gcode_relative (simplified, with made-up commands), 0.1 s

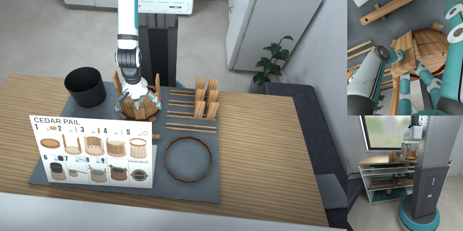R 632 -8 993, 0 0 -100, -99 -16 0, 7, tips 0 -13 146, 89 -29 145, 7 9 146, -7 9 146, -89 -29 145. Base. Camera 1164 150 1704, -56 -1 -83, -3 100 2

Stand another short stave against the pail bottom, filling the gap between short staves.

G91 G1 X-5.9 Y-1.2 Z-2.5 A0.5 B0.2 C0.5 S0.0
